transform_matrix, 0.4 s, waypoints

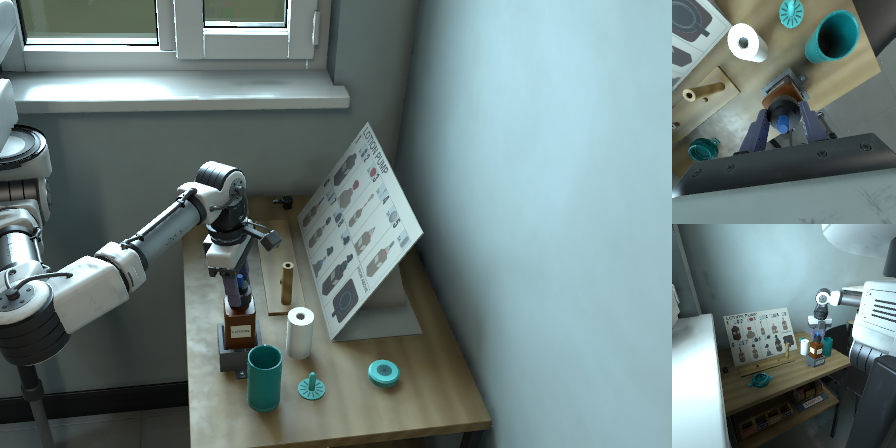R 622 -89 166, 14 -4 -99, -31 -95 0, 42. Base. Camera 630 -1057 1034, 13 80 -59, 99 -10 8
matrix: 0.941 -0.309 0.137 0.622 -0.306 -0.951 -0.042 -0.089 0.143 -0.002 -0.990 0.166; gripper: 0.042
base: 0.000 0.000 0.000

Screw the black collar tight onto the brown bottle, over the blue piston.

matrix: 0.313 -0.949 0.040 0.622 -0.939 -0.315 -0.135 -0.089 0.140 0.005 -0.990 0.161; gripper: 0.036
